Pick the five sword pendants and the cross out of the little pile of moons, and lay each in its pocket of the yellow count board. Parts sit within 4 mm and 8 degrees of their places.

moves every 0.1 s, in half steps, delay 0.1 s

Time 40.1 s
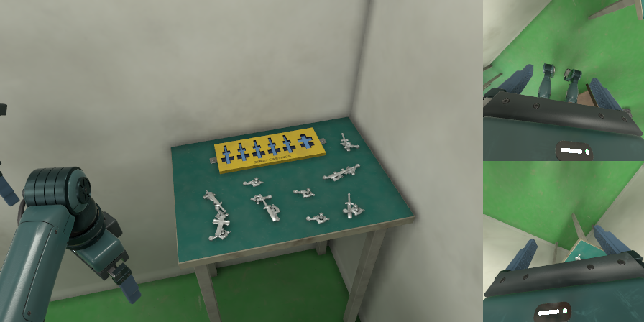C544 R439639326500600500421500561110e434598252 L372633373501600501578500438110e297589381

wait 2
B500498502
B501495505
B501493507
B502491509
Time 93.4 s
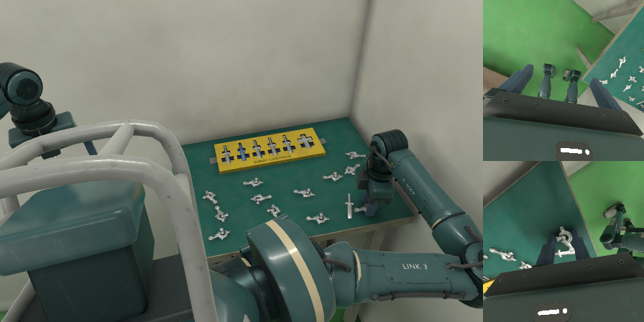C544 R573693399498600502493502400031e590645325 L404633381500600501589500545110e366589317

R511506501499500496500
hold
R500502500500500500512
R500502500
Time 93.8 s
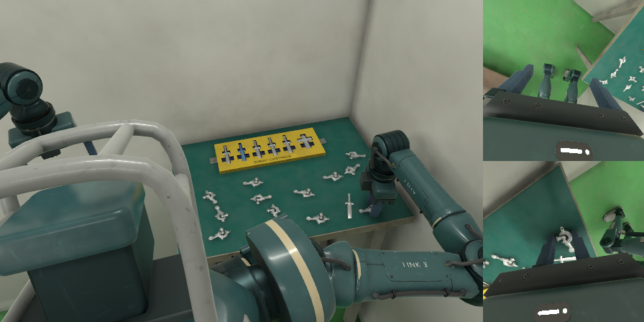C544 R575694399500600501493501400032e590645325 L404633381500600501589500545110e366589317

hold
hold
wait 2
R500490500
R499480498500498500478
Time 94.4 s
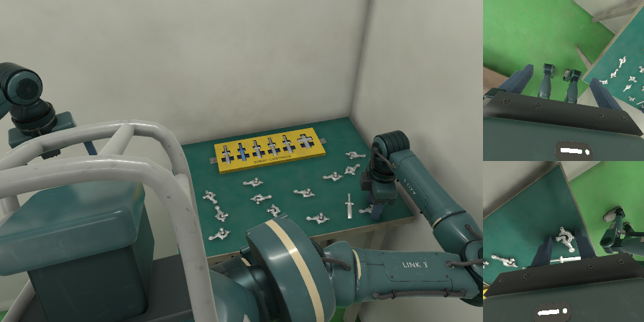C544 R575694399500600501493501400043e590644325 L404633381500600501589500545110e366589317

R497468500499492498500
R494462499499482496500e499502511
R484464500501460492500
R479474499501438489500
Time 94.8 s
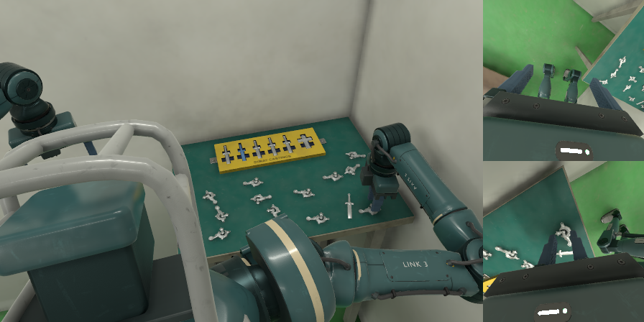C544 R574688399501600501500501400022e590644326 L404633381500600501589500545110e366589317

R473486499503424485500e504472499
R470496498506418485500e504478489
R470500498507416487500e502494483
R473502499511418488500
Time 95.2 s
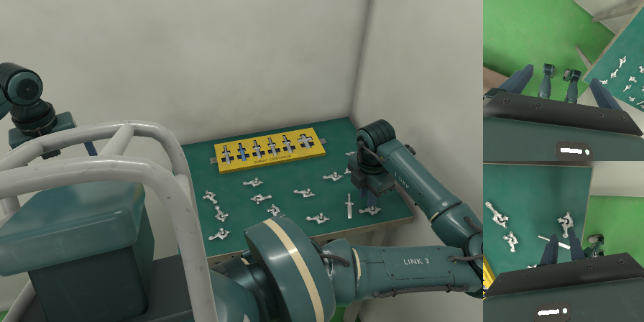C544 R568684398510599508557501418021e591641325 L404633381500600501589500545110e366589317

R473506499512420490500
R472508497512422493500e498508466
R476510499511436494500
R482512499510450497500
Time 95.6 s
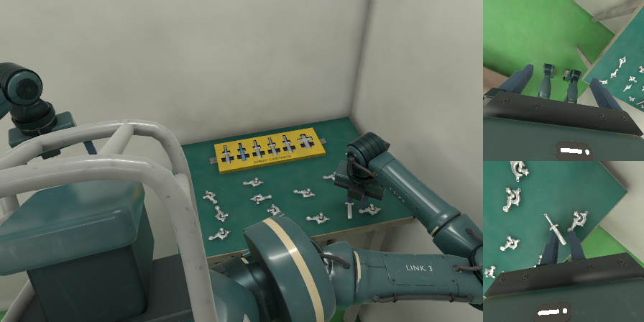C544 R562685398508597523593501463021e591641318 L404633381500600501589500545110e366589317

R490510500506468498500
R494506499503484500500
hold
hold
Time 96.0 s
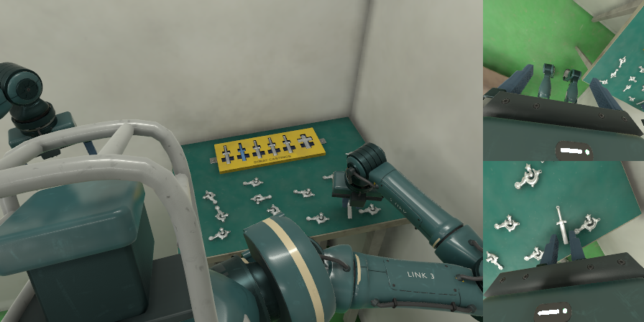C544 R560687398504596528599500483021e591641315 L404633381500600501589500545110e366589317

hold
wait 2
R500510500500500500494
R500518500
R503522500
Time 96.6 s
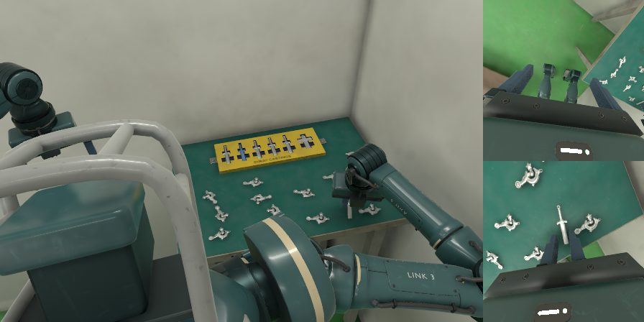C544 R560688398504596528599501483016e591641315 L404633381500600501589500545110e366589317

R502522499e499504498
R500518500e498506501
R498512501
R500506500
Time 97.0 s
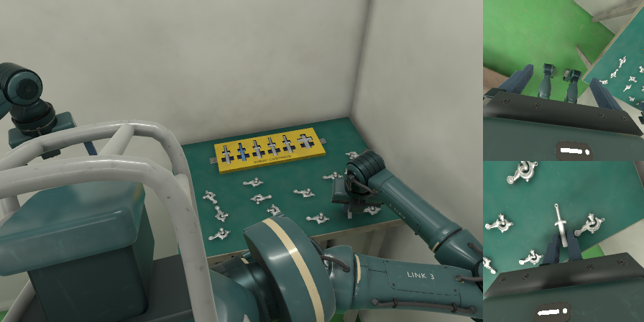C544 R560693398504596528598501483015e591642315 L404633381500600501589500545110e366589317

hold
R500502500
R500502500500500500484
hold
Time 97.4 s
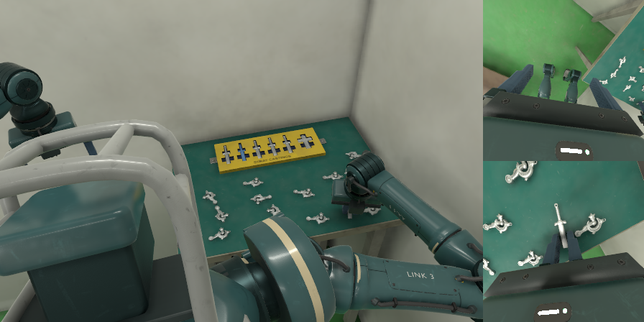C544 R560693398504596528598501483015e591642315 L404633381500600501589500545110e366589317

R500500500
hold
hold
hold
R500490500
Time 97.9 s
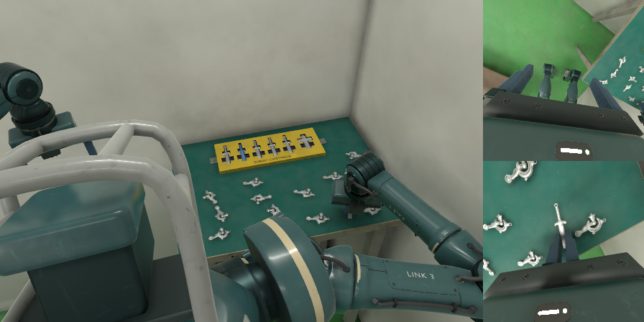C544 R560693398504596528598501483008e591642315 L404633381500600501589500545110e366589317

R498480501
R492470506
R478464518500498500500
R453466538499492498500e504492566
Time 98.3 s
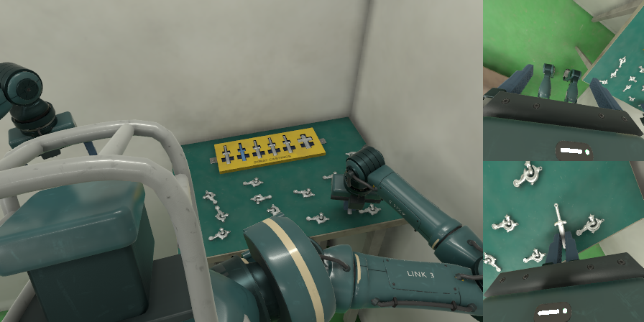C544 R559688399504596528599501483008e591641316 L405633381500600501589500545110e366589317

R430474559499488498500e499490601
R414486572500488500500
R406496578501486502500
R405500576501486502500
